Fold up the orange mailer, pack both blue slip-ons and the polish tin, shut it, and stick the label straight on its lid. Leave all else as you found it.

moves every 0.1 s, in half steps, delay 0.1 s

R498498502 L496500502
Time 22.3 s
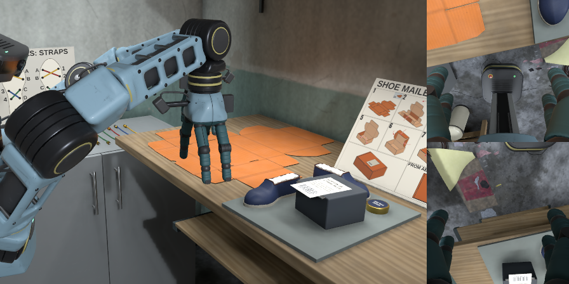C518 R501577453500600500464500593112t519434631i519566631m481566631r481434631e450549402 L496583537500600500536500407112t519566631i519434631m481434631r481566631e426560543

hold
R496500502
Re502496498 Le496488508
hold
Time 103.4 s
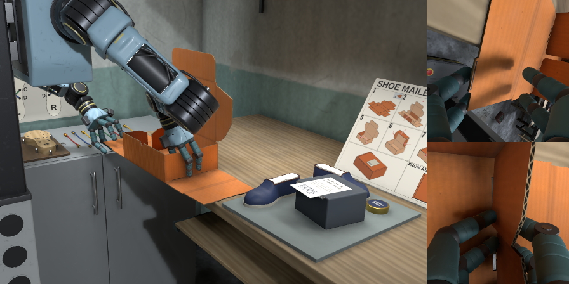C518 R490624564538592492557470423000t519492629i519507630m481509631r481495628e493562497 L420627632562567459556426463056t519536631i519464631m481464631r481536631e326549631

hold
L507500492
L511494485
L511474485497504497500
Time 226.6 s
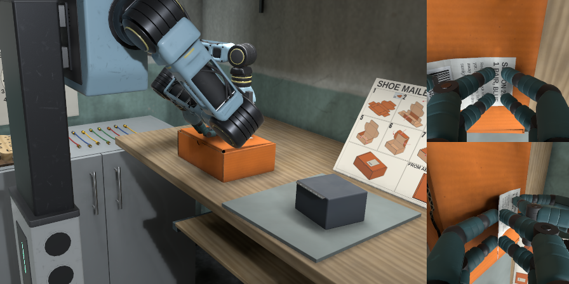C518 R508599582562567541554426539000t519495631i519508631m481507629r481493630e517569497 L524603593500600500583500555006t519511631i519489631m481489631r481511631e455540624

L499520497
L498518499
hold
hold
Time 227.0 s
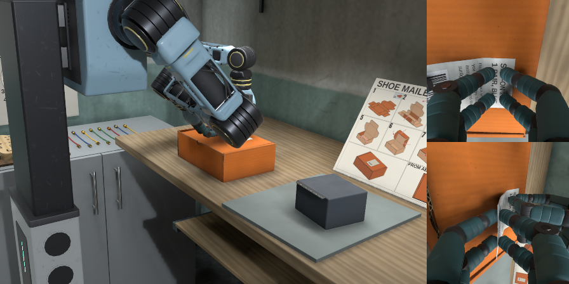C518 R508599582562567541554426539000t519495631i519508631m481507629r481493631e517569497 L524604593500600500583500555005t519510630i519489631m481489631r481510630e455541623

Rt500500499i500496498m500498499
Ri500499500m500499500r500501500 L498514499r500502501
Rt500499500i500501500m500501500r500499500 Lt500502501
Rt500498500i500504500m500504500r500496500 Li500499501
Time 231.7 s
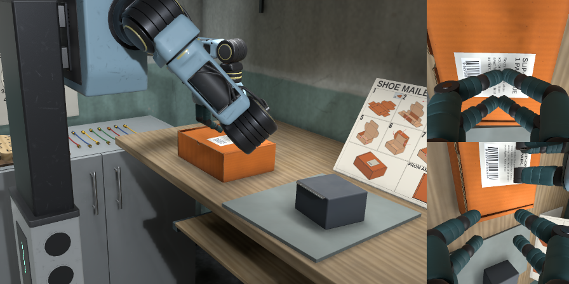C518 R513585558541587528573450547038t518473631i519527631m481527631r481473631e522568483 L516598587501600501584499555003t519514628i519495626m481492627r481509627e451540627

R542476468489500513500e526474473 L461528477t500504501r500508503
L476532484
L486532491
L492526497
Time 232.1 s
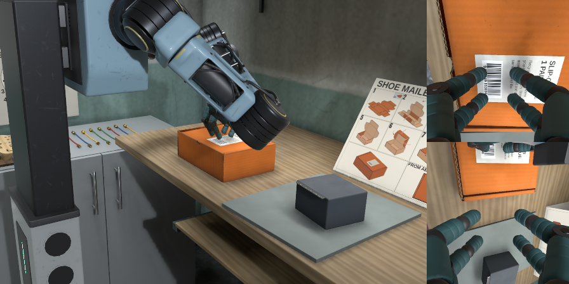C518 R519581553534591523576459550038t518473631i519527631m481527631r481473631e527563476 L510602583500600500584500555026t519521631i519479631m481480631r481520631e448543628

L496518499
hold
Lr500501500
L496500499
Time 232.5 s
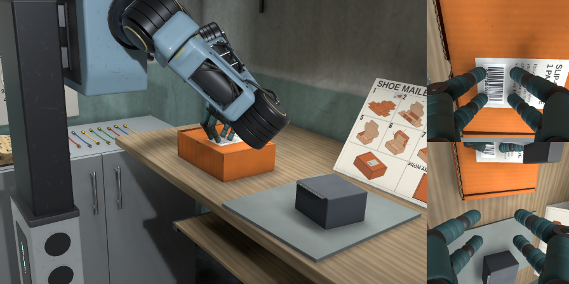C518 R519581553534591523576459550038t518473631i519527631m481527631r481473631e527563476 L510604583501600500583499555026t519521631i519479631m481479631r481520631e448544628

L496484499
L498458499e504478508
L498426499
L479396518
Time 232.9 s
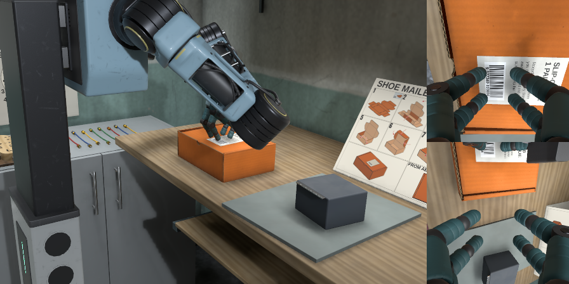C518 R520581553534591523576459550038t518473631i519527631m481527631r481473631e527563477 L510601583500600500584500555027t519521631i519479631m481479631r481521631e448543628

L444372549
L430382563
L443418551
L468460527
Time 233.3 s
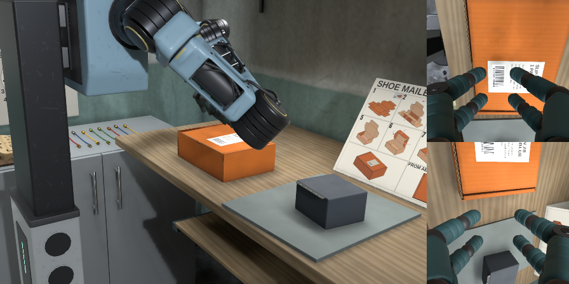C518 R520581553534591523576459550038t518473631i519527631m481527631r481473631e527563476 L504585588501600500583499555027t519521631i519479631m481479631r481521631e443535634

hold
hold
hold
R499498497
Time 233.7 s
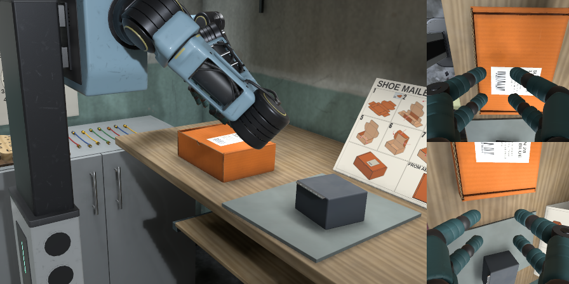C518 R520581553534591523576459550038t518473631i519527631m481527631r481473631e527563476 L501580592500600500584500555027t519521631i519479631m481479631r481521631e439533637

hold
L496500501
L496500501
hold
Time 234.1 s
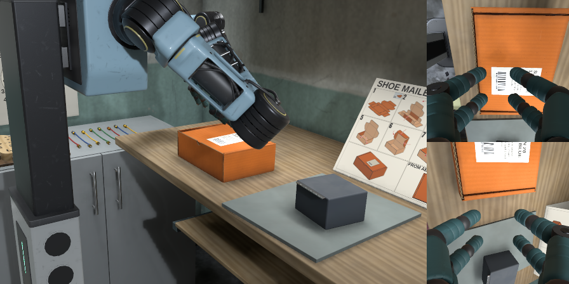C518 R519581553534591523576459550038t518473631i519527631m481527631r481473631e527563476 L500580592500600500584500555027t519521631i519479631m481479631r481521631e439533637

hold
hold
hold
hold
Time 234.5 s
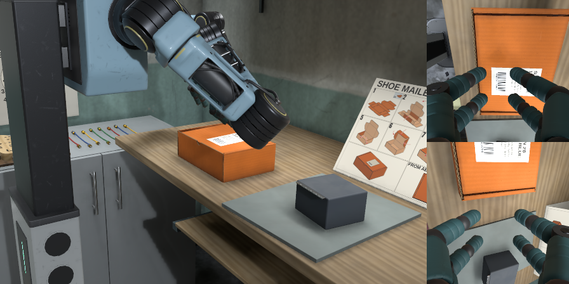C518 R520581553534591523576459550038t518473631i519527631m481527631r481473631e527563476 L500580592500600500584500555027t519521631i519479631m481479631r481521631e439533637

hold
hold
hold
hold
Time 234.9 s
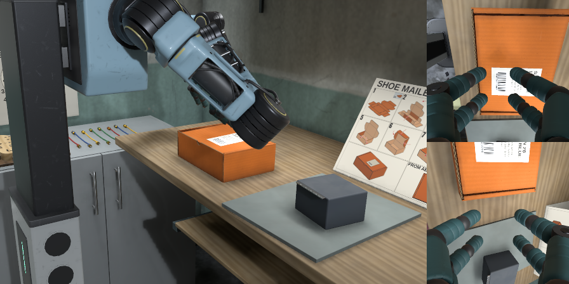C518 R520581553534591523576459550038t518473631i519527631m481527631r481473631e527563476 L500580592500600500584500555027t519521631i519479631m481479631r481521631e439533637

done
